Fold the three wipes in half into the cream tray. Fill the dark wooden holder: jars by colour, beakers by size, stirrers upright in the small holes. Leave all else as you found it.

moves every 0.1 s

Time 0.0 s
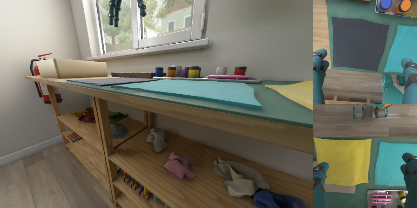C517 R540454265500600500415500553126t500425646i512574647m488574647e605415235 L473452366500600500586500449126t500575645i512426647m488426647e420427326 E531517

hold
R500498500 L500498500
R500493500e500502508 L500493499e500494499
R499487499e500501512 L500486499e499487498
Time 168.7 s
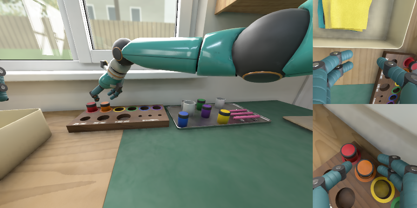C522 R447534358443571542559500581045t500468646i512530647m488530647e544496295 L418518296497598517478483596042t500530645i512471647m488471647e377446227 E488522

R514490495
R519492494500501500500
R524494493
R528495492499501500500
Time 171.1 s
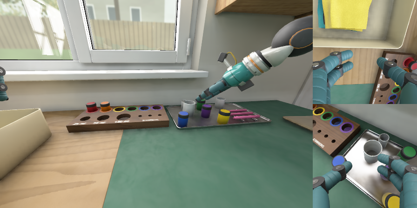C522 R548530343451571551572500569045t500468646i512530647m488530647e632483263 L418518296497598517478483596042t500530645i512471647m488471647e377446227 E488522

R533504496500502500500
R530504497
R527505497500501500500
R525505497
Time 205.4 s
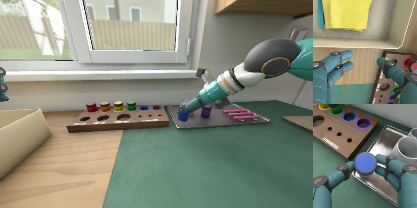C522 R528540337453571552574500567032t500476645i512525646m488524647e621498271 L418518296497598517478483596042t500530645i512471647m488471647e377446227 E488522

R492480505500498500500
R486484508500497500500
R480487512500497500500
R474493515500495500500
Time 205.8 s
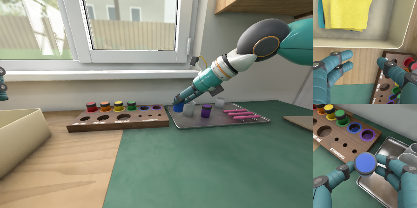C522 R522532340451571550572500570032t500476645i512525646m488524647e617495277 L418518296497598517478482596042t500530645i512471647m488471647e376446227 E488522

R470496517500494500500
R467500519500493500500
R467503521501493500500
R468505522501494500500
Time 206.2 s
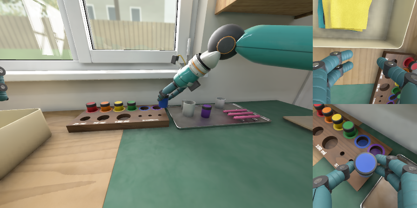C522 R508531348446571545564500577032t500476645i512525646m488524647e604498286 L418518296497598517478483596042t500530645i512471647m488471647e377446227 E488522

R471506522500495500500
R475506520500496500500
R478506517
R482506514501499500500
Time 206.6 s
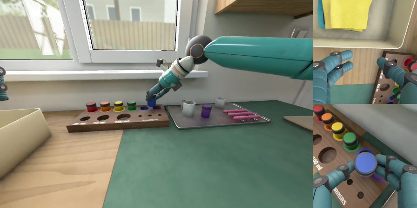C522 R498534356443571542559500580032t500476645i512525646m488524647e591499291 L418518296497598517478483596042t500530645i512471647m488471647e377446227 E488522

R486506511
R489506508500499500500
R490505506
R492504505e491498503
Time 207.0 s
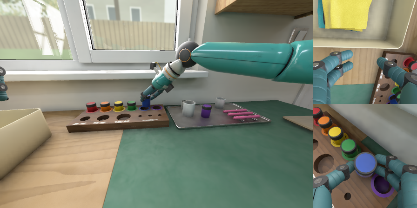C522 R491537361442571541558500581032t500476645i512525646m488524647e585500293 L418518296497598517478483596042t500530645i512471647m488471647e377446227 E488522

R494504504
R496502503
R498502502
R499500501
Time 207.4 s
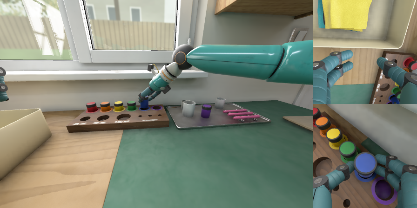C522 R489538362442571541558500581032t500476645i512525646m488524647e582500294 L418518296497598517478483596042t500530645i512471647m488471647e377446227 E488522

hold
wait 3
R500501500
R500502499
R501503499501500500500
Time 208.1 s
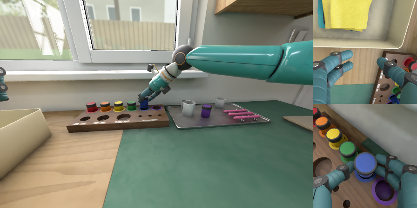C522 R489539362443571541558500581032t500476645i512525646m488524647e582500294 L418518296497598517478483596042t500530645i512471647m488471647e377446227 E488522

R501504500
R500504500
R499504500
R500504500
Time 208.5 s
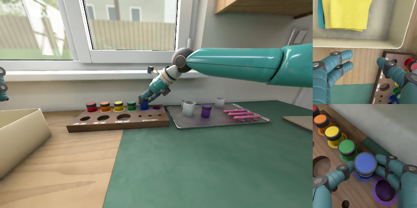C522 R489540362442570542558499581032t500476645i512525646m488524647e582501293 L418518296497598517478483596042t500530645i512471647m488471647e377446227 E488522

R500504500
R500504500
R500505500
R500505500
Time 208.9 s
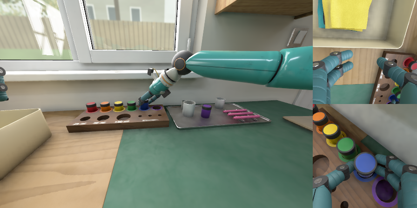C522 R489542362442570542558499581032t500476645i512525646m488524647e582502293 L418518296497598517478483596042t500530645i512471647m488471647e377446227 E488522

R500504500
R500504500
R500503500
R500502500
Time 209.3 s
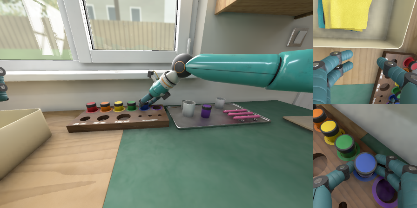C522 R489544362443570542558500581032t500476645i512525646m488524647e582503293 L418518296497598517478483596042t500530645i512471647m488471647e377446227 E488522

hold
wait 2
Rt500504499i500496499m500496499
Rt500499500i500499500m500499500
Rt500498500i500502500m500502500
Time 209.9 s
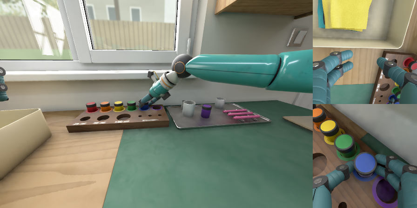C522 R489544362443570542558500581033t500475645i512525646m488524647e582503293 L418518296497598517478483596042t500530645i512471647m488471647e377446227 E488522

Rt500498500i500503500m500503500
Rt500497500i500504500m500505500
Rt500496500i500505500
Rt500496500i500503500m500503500
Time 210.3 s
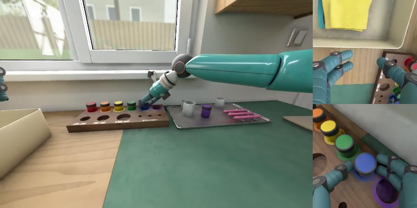C522 R489544362442570542558499581041t500471646i512529646m488529647e582503293 L418518296497598517478483596042t500530645i512471647m488471647e377446227 E488522

Rm500502500
hold
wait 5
R500499500
R500497500
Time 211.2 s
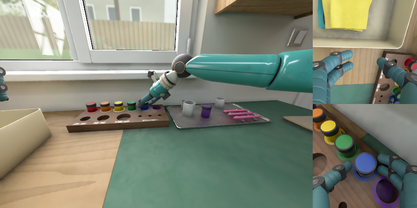C522 R489544362443570542558499581045t500469646i512530646m488530647e582503293 L418518296497598517478483596042t500530645i512471647m488471647e377446227 E488522

R500494500
R500492500
R500489500
R500487500
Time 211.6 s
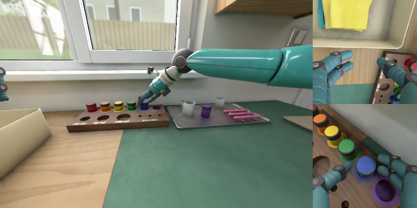C522 R489540362442570542558499581045t500469646i512530646m488530647e582502293 L418518296497598517478483596042t500530645i512471647m488471647e377446227 E488522

R500486500
R501486499
R503486499
R506487498500501500500
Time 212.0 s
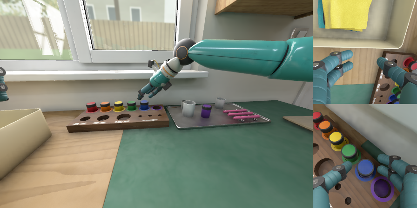C522 R490534362443570542558499581045t500469646i512530646m488530647e583499294 L418518296497598517478483596042t500530645i512471647m488471647e377446227 E488522

R511489495
R518491494500502500500e519493497
R524494493500502500500
R530495493500503500500
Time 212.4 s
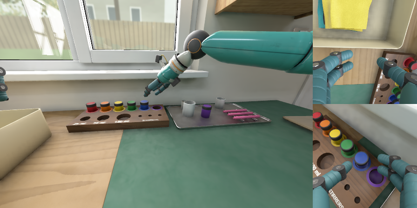C522 R499530359444570544561499579045t500469646i512530646m488530647e591496293 L418518296497598517478483596042t500530645i512471647m488471647e377446227 E488522

R536497494499504500500
R539498495499504500500
R541500496500504500500
R543500497500505500500
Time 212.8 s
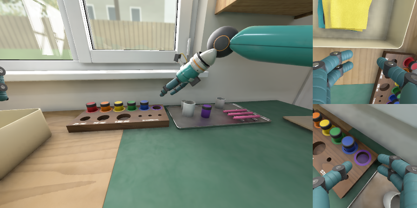C522 R516529357447570547566499575045t500469646i512530646m488530647e605495286 L418518296497598517478483596042t500530645i512471647m488471647e377446227 E488522

R544501497499505500500e531490481
R544500497499505500500e530488480
R543500497500504500500e528489479
R542502497500504500500e526490479
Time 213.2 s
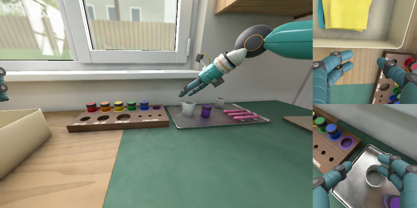C522 R535529356450571551571500570045t500469646i512530646m488530647e618491277 L418518296497598517478483596042t500530645i512471647m488471647e377446227 E488522

R540501498500504500500e523489480
R537502498500504500500e520489481
R533503497500504500500
R529505497499503500500
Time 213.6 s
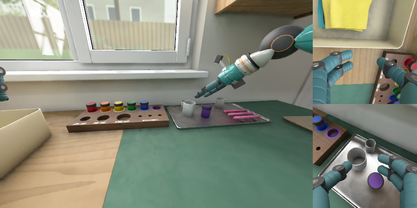C522 R551531355454571553575500566045t500469646i512530646m488530647e627486269 L418518296497598517478482596042t500530645i512471647m488471647e377446227 E488522

R523505498
R517504499500501500500
R511503499
R507502499500501500500
